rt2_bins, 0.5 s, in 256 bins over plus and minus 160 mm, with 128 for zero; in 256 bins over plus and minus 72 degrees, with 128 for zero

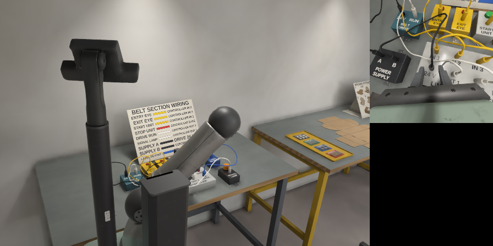R 324 -262 61, 55 20 -81, 34 -94 0, 36. Base. Camera -748 308 882, 80 -46 -39, -49 -87 3

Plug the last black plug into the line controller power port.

0 113 122 172 128 128 128 172 128 128 128
